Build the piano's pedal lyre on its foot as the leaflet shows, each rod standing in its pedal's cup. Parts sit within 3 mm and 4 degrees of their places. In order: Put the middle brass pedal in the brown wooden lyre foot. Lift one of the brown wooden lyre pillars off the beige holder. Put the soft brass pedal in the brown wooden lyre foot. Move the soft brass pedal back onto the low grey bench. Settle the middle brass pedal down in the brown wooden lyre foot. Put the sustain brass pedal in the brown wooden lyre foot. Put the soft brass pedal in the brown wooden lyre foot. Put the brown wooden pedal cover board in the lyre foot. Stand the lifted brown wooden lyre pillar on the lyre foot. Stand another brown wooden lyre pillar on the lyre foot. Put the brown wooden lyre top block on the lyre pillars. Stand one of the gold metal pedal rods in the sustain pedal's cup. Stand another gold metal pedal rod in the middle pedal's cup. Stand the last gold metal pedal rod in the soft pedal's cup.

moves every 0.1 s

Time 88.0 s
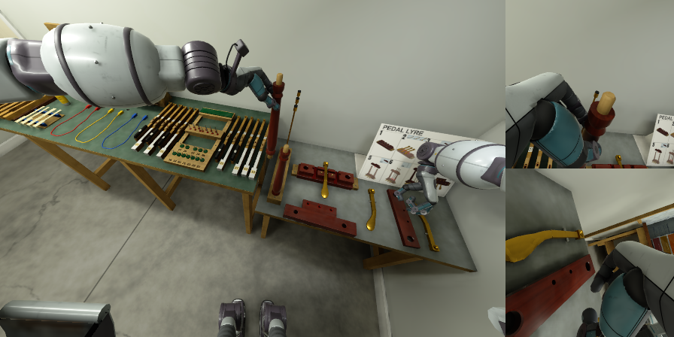C553 R668679336450585486522497403016t524533633i525584635m509554593e647569286 L515577381573568492489500401010t522463653i523421654m509444579e364531319

R524498489500479498500
R524498489500480498500
R523498489500480499500
R523498489500480499500
R523497488500480499500
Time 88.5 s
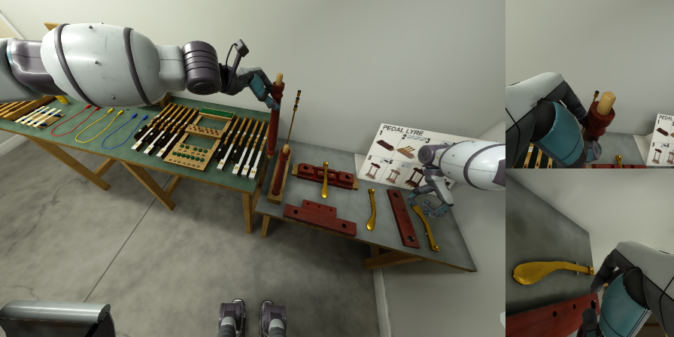C553 R682678328461586468559497419016t524533633i525584635m509554593e650565283 L515577381573568492489500401010t522463653i523421654m509444579e364531319

R523499488501480498500
R523500488501481498500e510487487
R521502489501481499500
R520504489500481499500
R517508490500482499500
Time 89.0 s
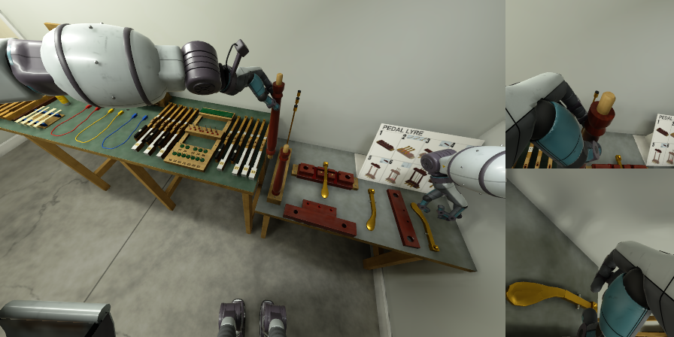C553 R694678322476587457583496444016t524533633i525584635m509554593e655559276 L515577381573568492489500401010t522463653i523421654m509444579e365531319

R513512491500484499500
R508515493501487499500
R503515495501491499500
R501509497
hold
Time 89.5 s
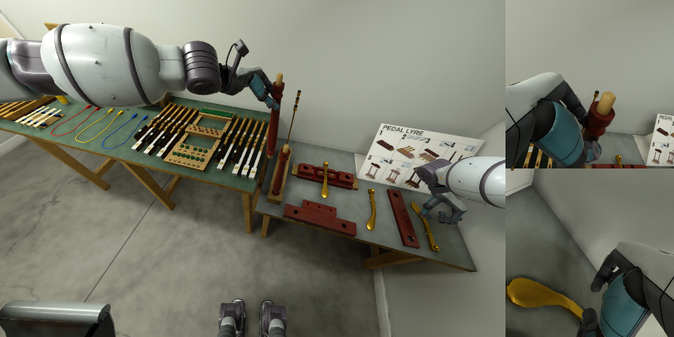C553 R698684319486587453592495462016t524533633i525584635m509554593e656560273 L515577381573568492489500401010t522463653i523421654m509444579e364531319

hold
hold
R500500500e499497504
Re498493508
Re497490511
Re496490512
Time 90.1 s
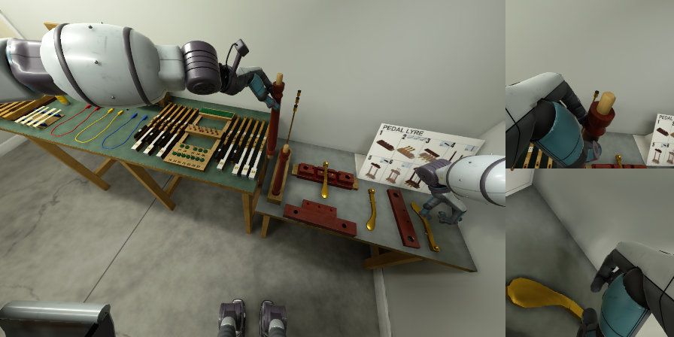C553 R698685319486587453592495462016t524533633i525584635m509554593e655557276 L515577380573568492489500401010t522463653i523421654m509444579e364531319

Re495490512
Re495490513
Re494491513
hold
hold
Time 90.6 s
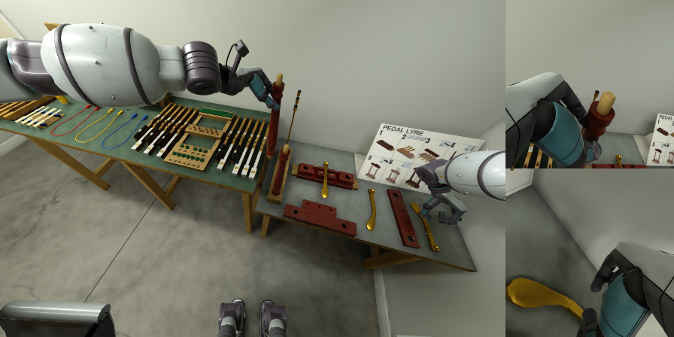C553 R698685319486587453592495462016t524533633i525584635m509554593e653553281 L515577381573568492489500401010t522463653i523421654m509444579e364531319

hold
Lt504477493
hold
hold
R500504499
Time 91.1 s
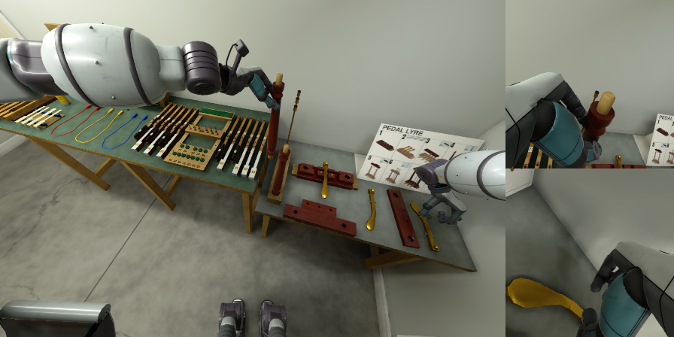C553 R698685319486587453592495462016t524533633i525584635m509554593e653553282 L515577381573568492489500401010t522463653i523421654m509444579e364531319

R499510499
R499515498500499500500e498513501
R499517499e499517498
R500517497e499518497
R499516498e498516499
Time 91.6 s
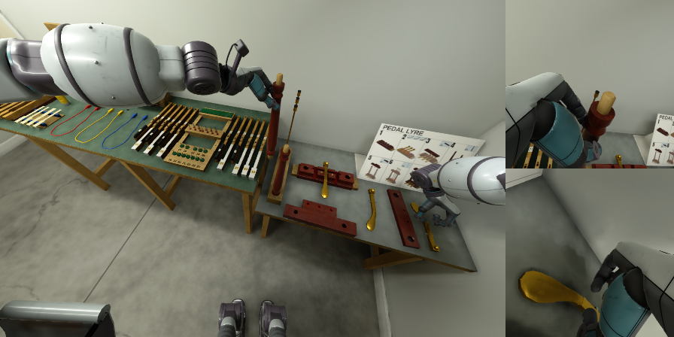C553 R698692318486587453593495463016t524533633i525584635m509554593e652560282 L515577380573568492489500401010t522463653i523421654m509444579e364531319

R500513498e498513499
R499511498e498511499
R500507499e499507498
hold
Rt501500501
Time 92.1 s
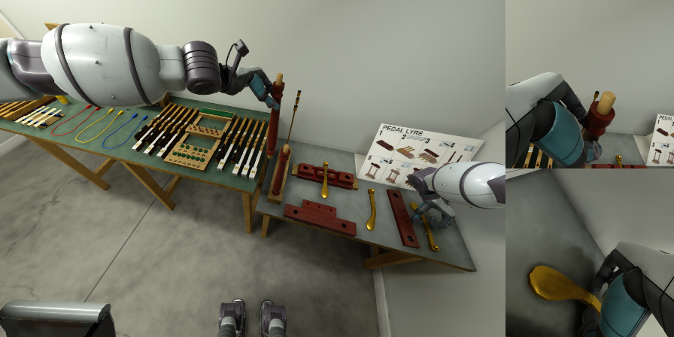C553 R698696318486587453593495463016t523533633i525584635m509554593e651564282 L515577381573568492489500401010t522463653i523421654m509444579e365531319

hold
hold
Rt501503501i500496500
Rt501504500i501495500
hold
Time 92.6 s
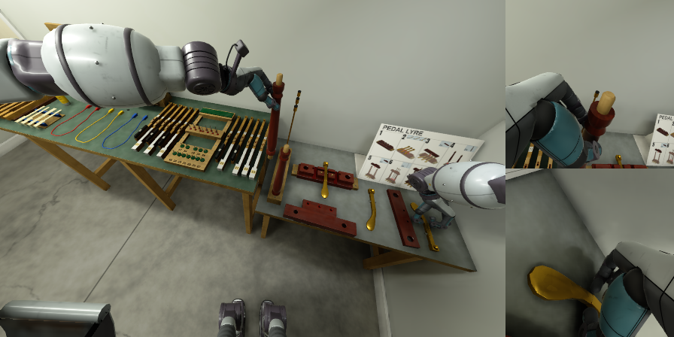C553 R698696318486587454593495463013t523535633i526582635m509554593e651564281 L515577381573568492489500401010t522463653i523421654m509444579e365531319

Ri501495500
Rt501502501
Ri500496501
Rt500502501i500496501
Rt500502500i500496500
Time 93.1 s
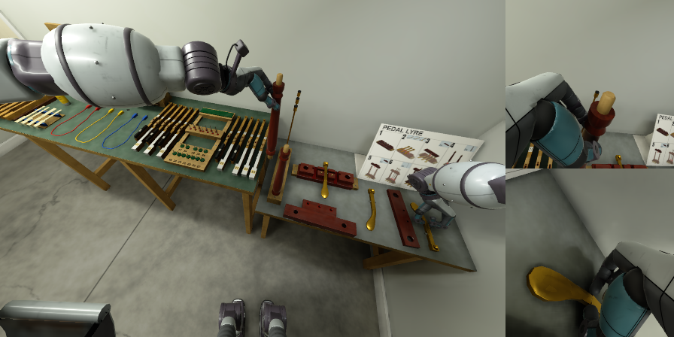C553 R698696318486588454593494463007t524538633i526577635m509554593e651564281 L515577381573568492489500401010t522463653i523421654m509444579e365531319

Rt501503500i501495500
Rt501503500i501495500
Rt501499500
Ri500499500
Rt501505498i501495498m500500498
Rt501511496i501491496m500499496
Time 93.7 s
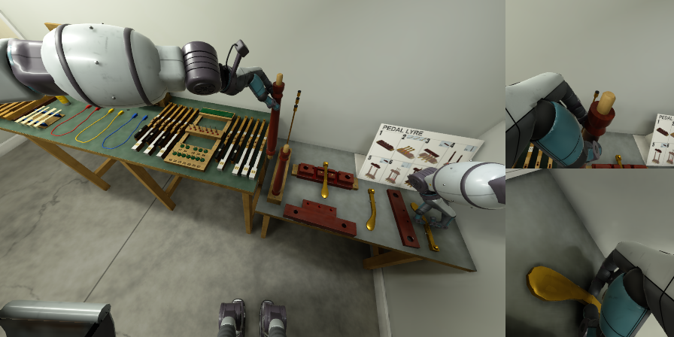C553 R699696317487587453593494463004t524539633i527574635m509554593e651564281 L515577381573568492489500401010t522463653i523421654m509444579e365531319

Rt502515494i503487494
Rm500500496
Rt502513494i503486494m500500496
Rm500500496
Rt501513494m500500496
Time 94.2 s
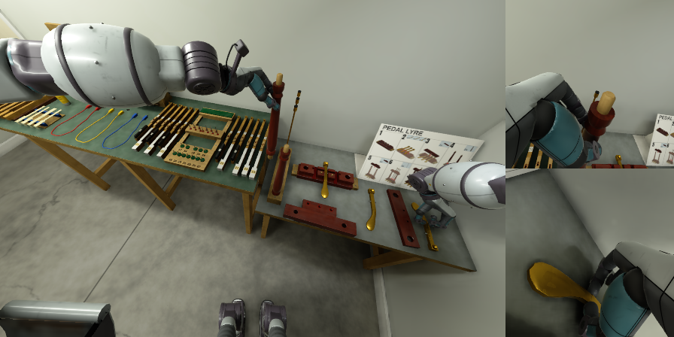C553 R699696317487587453592494462001t525542632i529573635m509554586e651564281 L515577381573568492489500401010t522463653i523421654m509444579e365531319

Rm500500496
hold
R499501501499500501500m500500496
R499496501498500502500
R500492501496500502500e501501497
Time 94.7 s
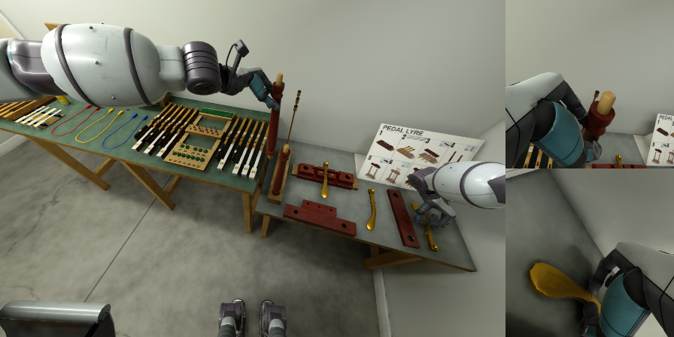C553 R698695317486587452593495462001t525542633i529573635m509554580e651564281 L515577381573568492489500401010t522463653i523421654m509444579e364531319

R500487500496500501500t501511495i500488494m500502498e503500495
R500485499496500501500t501513494i500487492e503499495
R500483501497500501500e503497496
R500488501497500501500e501499498
hold
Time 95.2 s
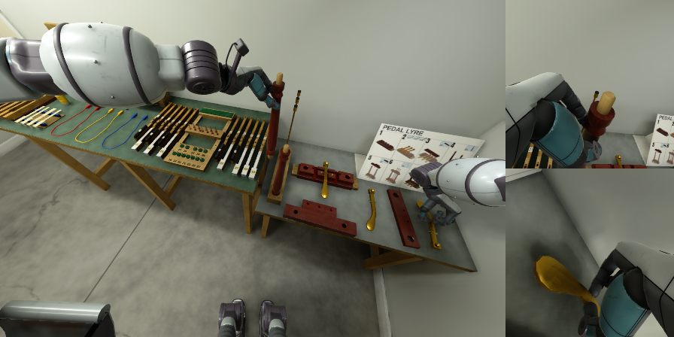C553 R698689317484584447593494463002t525542633i527573635m509556578e652564279 L515576381573568492489500401010t522463653i523421654m509444579e364531319

hold
hold
hold
R496497502500501500500
R491494504501503500500
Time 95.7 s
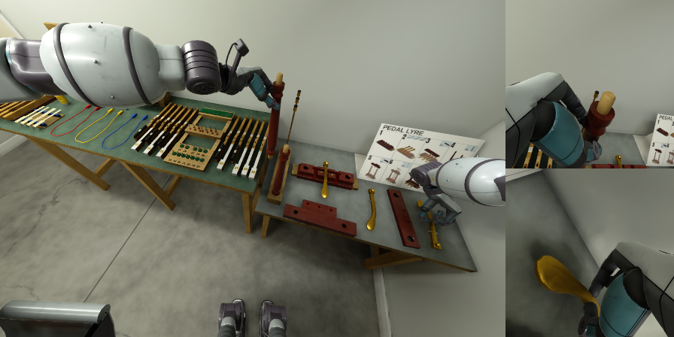C553 R697688317484583447592494462002t525542633i527573635m509556578e652564279 L515576380573568492489500401010t522463653i523421654m509444579e364531319

R490490505501506500500
R492486502501510500500
R494483500501513501500
R495481498501515501500
R496480497502518501500
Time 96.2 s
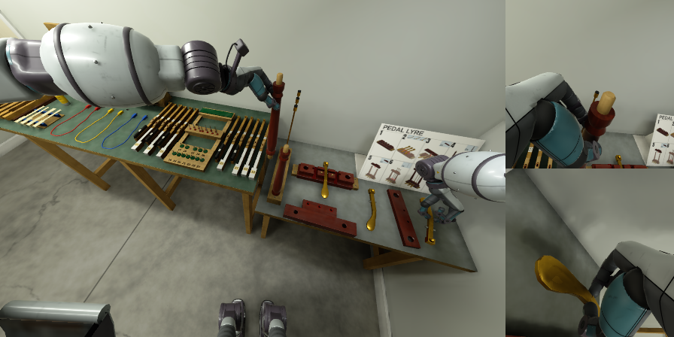C553 R693682318474584452584495446002t525542633i527573635m509556578e653561278 L515577380573568492489500401010t522463653i523421654m509444579e364531318

R496481497502519501500
R495483497502519501500
R493485498501520502500
R492487499501520502500
R491489501501520502500
